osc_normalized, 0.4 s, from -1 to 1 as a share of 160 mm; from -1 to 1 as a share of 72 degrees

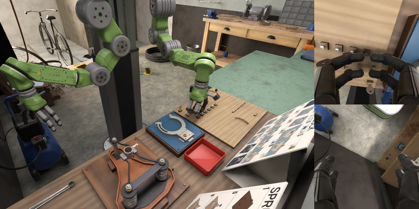R 69 -525 845, 0 0 -100, 87 50 0, 126, tips 18 -74 147, 18 74 147, -18 74 147, -18 -74 147. L 485 45 837, 0 0 -100, 13 -99 0, 9, tips 19 13 129, 18 -12 129, -18 -13 128, -18 12 129. Base. Camera 838 -564 1365, -59 57 -58, 69 72 1

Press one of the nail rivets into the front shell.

[0.000, 0.000, 0.000, 0.000, 0.000, 0.000, -1.00, 0.000, 0.000, 0.000, 0.000, 0.000, 0.000, 0.000, 0.000, 0.000, 0.000, 0.000, 0.000, 0.015, -0.042, -0.002, 0.003, -0.002, 0.427, 0.82, 0.000, 0.008, 0.013, 0.000, -0.024, 0.012, 0.000, -0.018, 0.011, 0.000, 0.023, 0.011, 0.000, 0.000, 0.000]
